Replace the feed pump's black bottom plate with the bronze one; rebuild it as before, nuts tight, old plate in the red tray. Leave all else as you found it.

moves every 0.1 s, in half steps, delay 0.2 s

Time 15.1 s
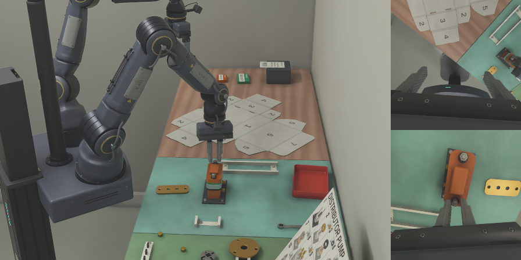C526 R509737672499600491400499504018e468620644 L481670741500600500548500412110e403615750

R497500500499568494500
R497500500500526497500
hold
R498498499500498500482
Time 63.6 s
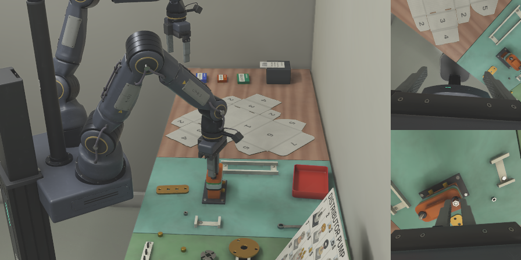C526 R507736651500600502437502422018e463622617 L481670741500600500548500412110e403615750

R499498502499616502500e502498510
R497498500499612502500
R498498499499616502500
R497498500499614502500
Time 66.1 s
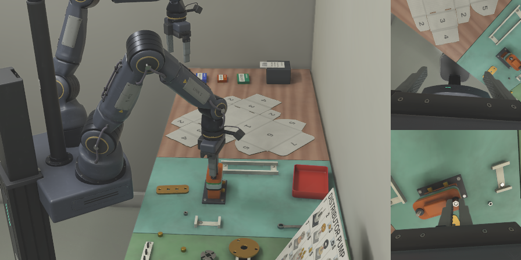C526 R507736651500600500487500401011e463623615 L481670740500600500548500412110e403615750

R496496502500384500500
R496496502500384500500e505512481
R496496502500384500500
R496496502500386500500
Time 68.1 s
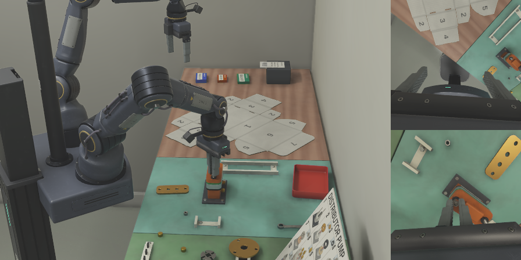C526 R507736650500600500437500577011e468638595 L481670740500600500548500412110e403615750

R497494500500500500510
R497494500500500500507
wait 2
R497496500500508500500
R497498500500548500500
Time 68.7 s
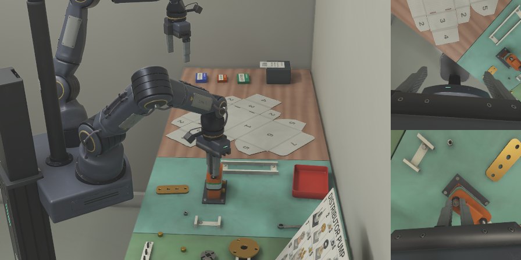C526 R507735651500600500436500577021e467638595 L481670741500600500548500412110e403615750

R497500500500588500500
R496500502500608500500e497480520
R496498502500612500500
R497498500500616500500
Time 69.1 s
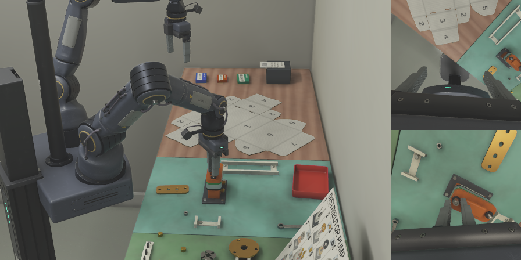C526 R507736650500600500474500597018e467634599 L481670741500600500548500412110e403615750

R499498502498616499500
R497498500498614499500
R497498500500614500500e496486517
R497498500500612500500
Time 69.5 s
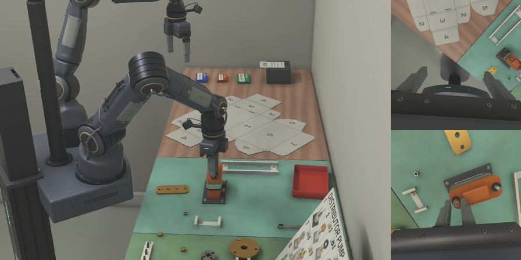C526 R507736651500600500556500583018e465630604 L481670741500600500548500412110e403615750

R497500500500614500500
R497498500500614500500
R497498500500614500500
R497498500500614500500e500492513
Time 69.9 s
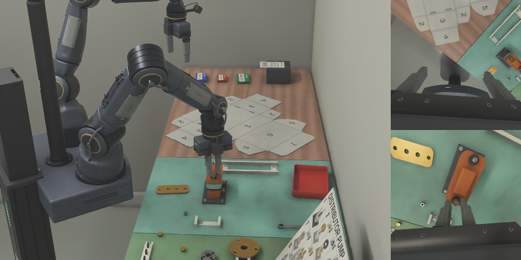C526 R507736651500600500599500515018e464627608 L481670741500600500548500412110e403615750

R497500500498612499500
R499500502498612499500
R499498502500612500500
R497498500500614500500
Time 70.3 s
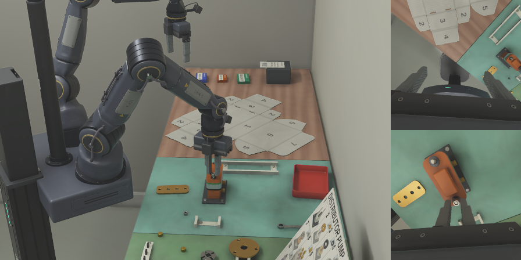C526 R507736651500600500577500436018e464625612 L481670741500600500548500412110e403614750

R497498500500614500500
R497498500500612500500e498496509
R497498500500614500500
R497500500500612500500
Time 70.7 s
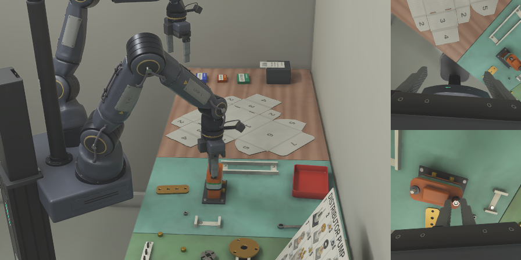C526 R507736651500600500504500400018e463623615 L481670741500600500548500412110e403615750

R499498502500614500500
R499498502498616499500
R497498500498612499500
R496500499500614500500
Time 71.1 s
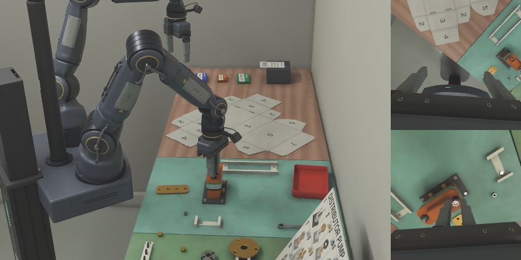C526 R507736651499600500429500430018e463622618 L481670741500600500548500412110e403615750

R497500500501614498500e499498507
R499498502501614498500
R497498500500614500500
R497498500500614500500
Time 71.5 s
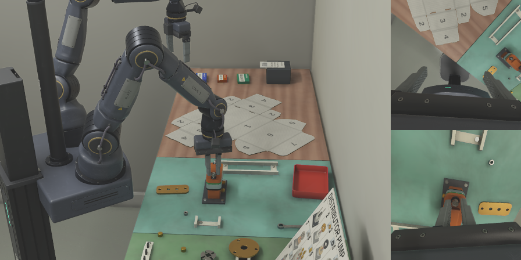C526 R507736651500600500400500506018e462620620 L481670741500600500548500412110e403615750

R497500500500608500500
R497500500500568500500
R497498500500526500500
hold
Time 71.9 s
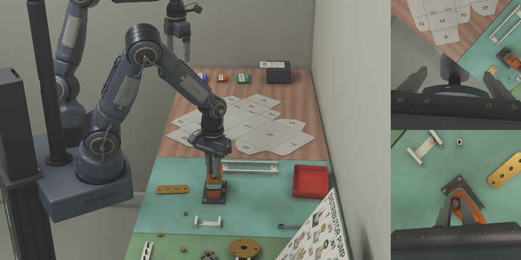C526 R507736651500600500433500575018e462619623 L481670741500600500548500412110e403615750

R499498502498500499482
hold
R497498500500498500500
hold
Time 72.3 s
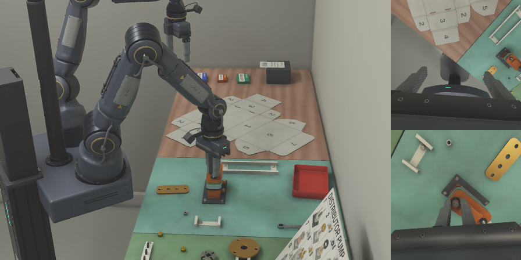C526 R507736651500600500437500578018e462619624 L481670741500600500548500412110e403615750

hold
hold
hold
hold
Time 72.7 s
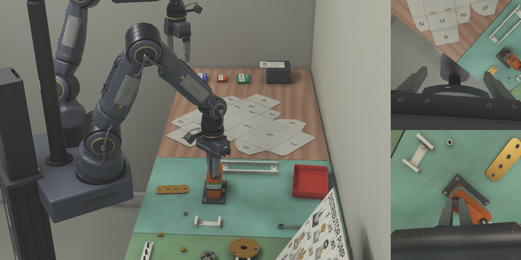C526 R507736650500600500436500577011e462619623 L481670741500600500548500412110e403615750

R496498502500454500500
R496498502500408500500
R496498502500388500500e505508481
R496498502500384500500
R496498502500386500500
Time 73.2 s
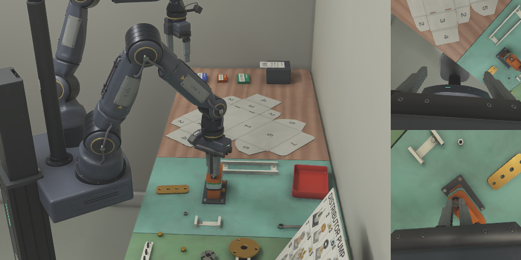C526 R507736650500600500410500544011e462620621 L481670741500600500548500412110e403615750

R496498502500384500500
R496498502500386500500
R496498502500386500500
R496496502500384500500
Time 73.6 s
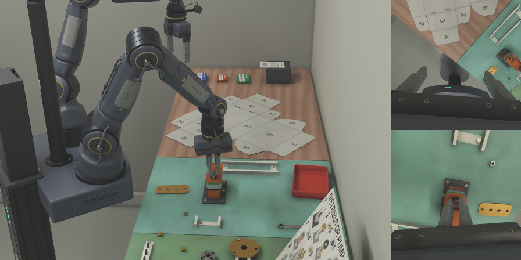C526 R507736650500600500407500463011e463621619 L481670741500600500548500412110e403615750

R496496502500386500500
R496496502500386500500e505510481
R496496502500386500500
R496496502500384500500
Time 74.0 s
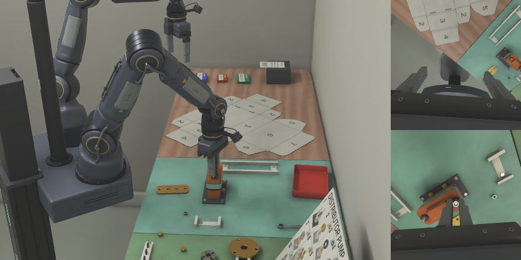C526 R507736651500600500465500406011e463623616 L481670741500600500548500412110e403614750

R496496502500386500500
R496496502500386500500
R496496502500384500500
R496496502500384500500e503512480
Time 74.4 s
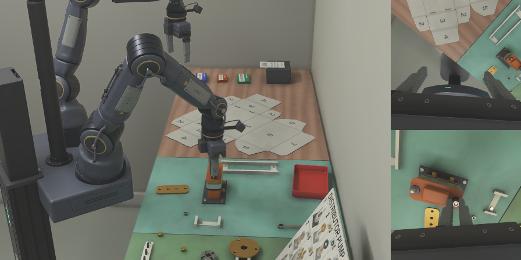C526 R507736651500600500546500411011e464624613 L481670741500600500548500412110e403614750

R496496502500388500500
R497496500500386500500
R497494500500386500500
R497494500500384500500e503514477
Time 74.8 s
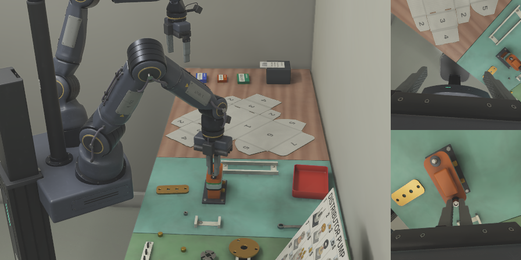C526 R507736651500600500597500475011e464626609 L481670740500600500548500412110e403615750

R497494500500386500500
R497494500500388500500
R497494500500386500500
R497494500500388500500e503518477
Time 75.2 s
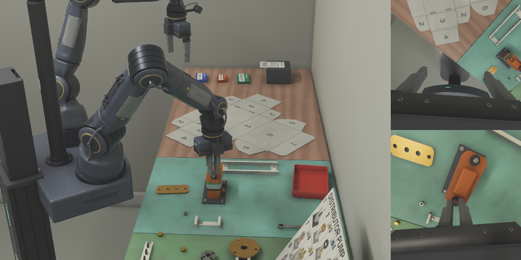C526 R507736651500600500583500556011e465629605 L481670741500600500548500412110e403615750

R497494500500384500500
R497494500500386500500
R497494500500384500500
R496494502500386500500e507526472
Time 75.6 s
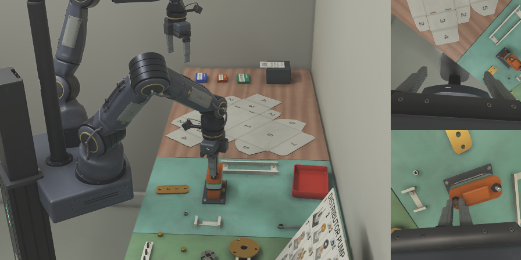C526 R507736651500600500514500599011e466633600 L481670741500600500548500412110e403615750

R496492502500394500500
R496492502500434500500
R496494502500474500500
hold
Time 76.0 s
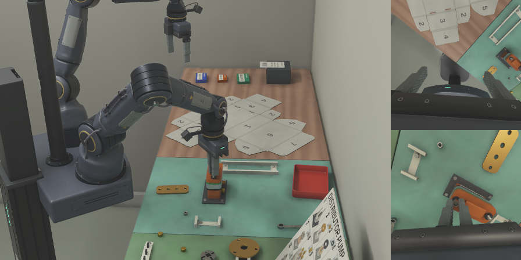C526 R507736650500600500441500580011e467638596 L481670740500600500548500412110e403615750

R497494500500500500500
hold
hold
R496494502500500500510
R496494502500500500507
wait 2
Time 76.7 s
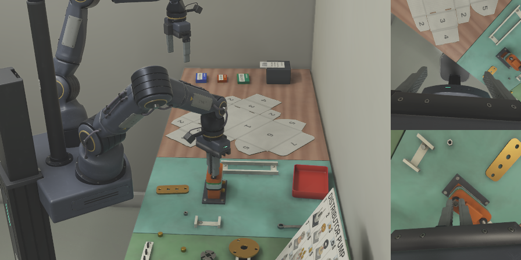C526 R507736650500600500436500577011e468638595 L481670741500600500548500412110e403615750

hold
R498498499
R498498499500508500500
R497498500500546500500
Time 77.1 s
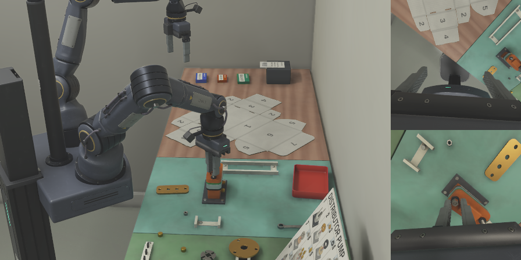C526 R507735651500600500436500577018e467638595 L481670741500600500548500412110e403615750

R496500502500588500500
R496498502500608500500e498480522
R499498502500616500500
R497498500500614500500
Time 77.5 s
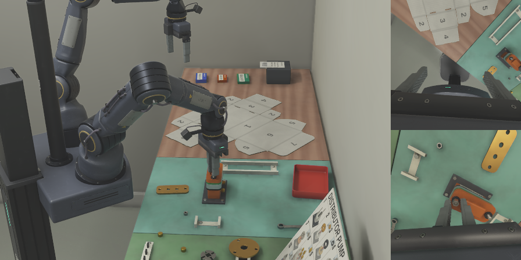C526 R507735651500600500474500597018e466634599 L481670741500600500548500412110e403614750

R497498500498614499500
R497498500500614500500
R497498500500612500500e496488517
R498498499500616500500
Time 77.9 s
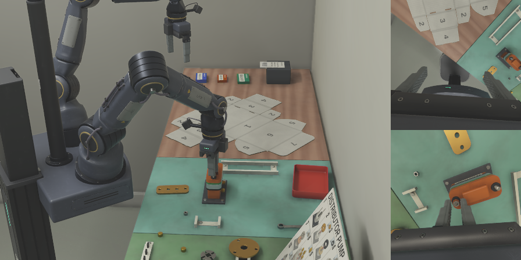C526 R507735651500600500555500584018e465629604 L481670741500600500548500412110e403614750

R497500500500614500500
R499500502500614500500
R499498502500614500500
R497498500500612500500e499492514
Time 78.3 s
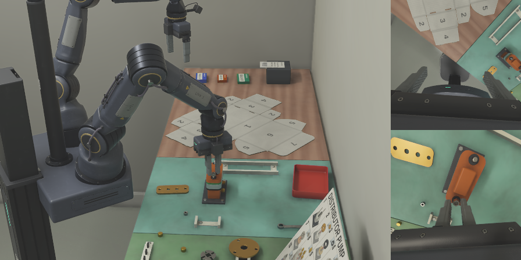C526 R507736651500600500599500514018e464627608 L481670741500600500548500412110e403615750

R497498500500614500500
R497498500500614500500
R497498500500614500500
R497500500500614500500
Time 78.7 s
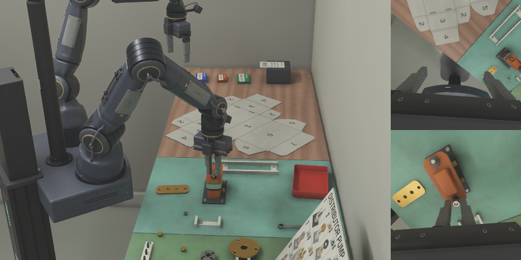C526 R507736651500600500577500437018e463624612 L481670741500600500548500412110e403615750

R497500500499612502500
R497498500500614500500e501496508
R497498500500614500500
R497498500500612500500
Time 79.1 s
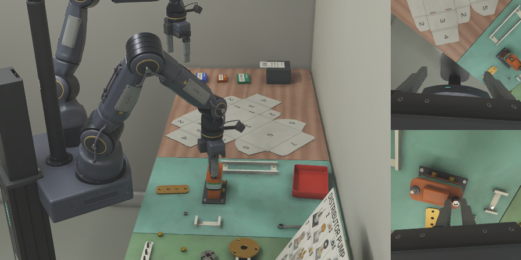C526 R507736651500600500504500400018e463623615 L481670741500600500548500412110e403614750

R499498502500612500500
R499498502500616500500
R497500500500614500500
R497500500498612499500
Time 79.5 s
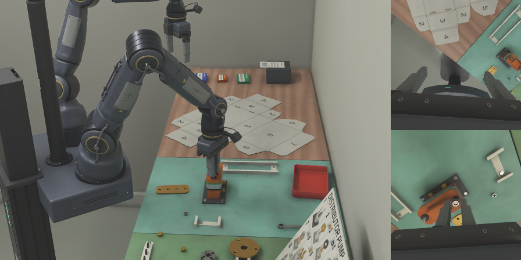C526 R507736651500600500429500430018e463621618 L481670741500600500548500412110e403614750

R497498500500612500500e498498509
R497498500500612500500
R497498500500614500500
R499498502500616500500
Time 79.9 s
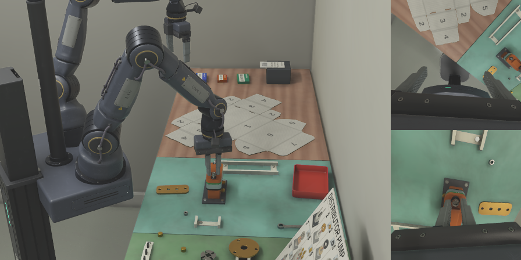C526 R507736651500600500400500505018e462620620 L481670741500600500548500412110e403615750

R497500500500608500500
R497500500498566499500
R497498500498524499500
R497498500
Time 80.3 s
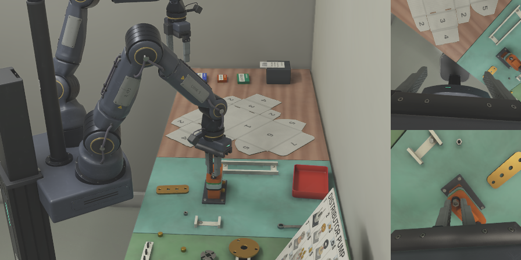C526 R507736651500600500433500574018e462619623 L481670741500600500548500412110e403615750

R497498500500500500482
hold
hold
hold
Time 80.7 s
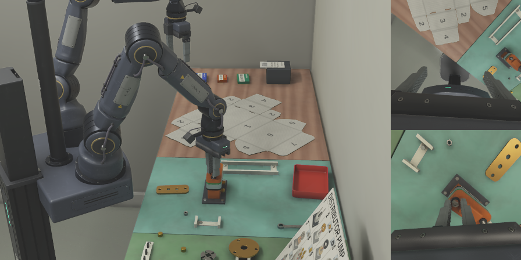C526 R507736651500600500437500578018e462619624 L481670741500600500548500412110e403615750

hold
hold
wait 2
R496498502500454500500
R496498502500406500500
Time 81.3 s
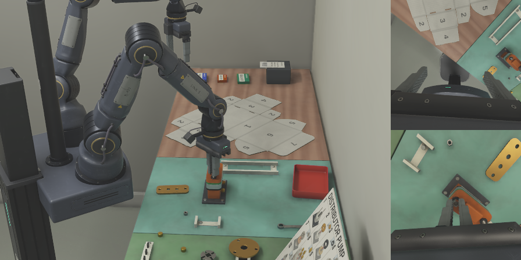C526 R507736650500600500437500577011e462619624 L481670741500600500548500412110e403615750

R496498502500386500500e503508480
R496498502500386500500
R496498502500386500500
R496498502500386500500
